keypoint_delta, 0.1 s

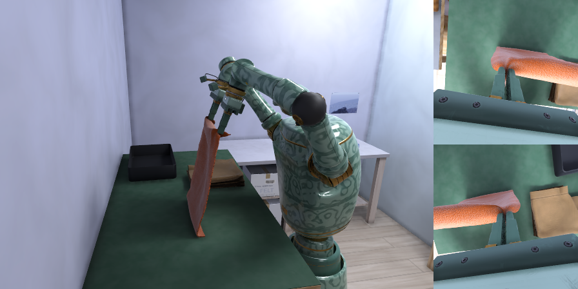R -19 278 1254, -35 94 -6, -24 -3 97, 4. L 19 278 1044, -34 94 -7, -12 3 99, 5. Base. Camera 677, 0 30 95, 100 -1 0

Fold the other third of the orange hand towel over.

R512513503506503505507503496 L512513503508503496506503505 B500500500
